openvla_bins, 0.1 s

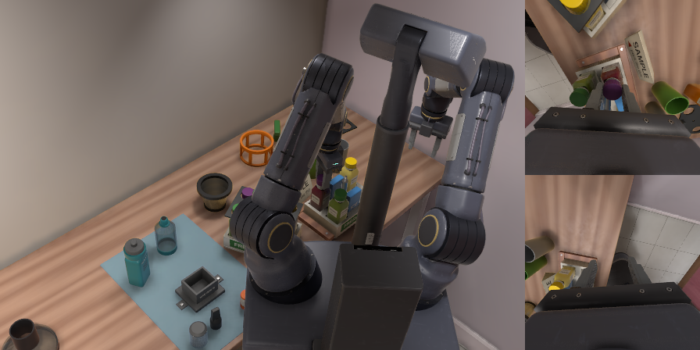R 466 -78 1760, -3 73 68, 88 35 -33, 58. L 172 12 1726, -3 73 68, -35 -64 68, 33. Base. Camera 2092, 4 -73 -68

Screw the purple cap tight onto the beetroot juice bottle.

128 128 128 128 128 128 134 128 129 129 128 128 128 65 128 128 128
